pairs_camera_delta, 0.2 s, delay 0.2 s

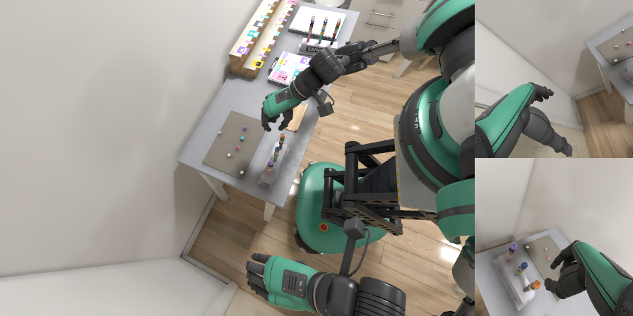R 115 -92 644, 9 47 88, -99 8 6, 10, tips 15 29 124, 15 65 125, 6 44 74, -10 40 66, -21 39 60. L 93 236 458, 10 39 92, 97 16 -17, 96, tips 15 12 123, 21 -106 124, 4 -106 125, -13 -107 122, -28 -104 102. Base. Camera 1537, -10 -39 -92

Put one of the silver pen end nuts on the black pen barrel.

R: position x=+0 y=+1 z=+0 grip=+3 thumb thumb_x=+0 thumb_y=-4 thumb_z=+1 index index_x=+0 index_y=+5 index_z=+1 middle middle_x=+0 middle_y=+0 middle_z=+3 little little_x=+1 little_y=+1 little_z=+0 | L: position x=+0 y=+0 z=+0 | base forward=+0 left=+0 turn_left=+0.0
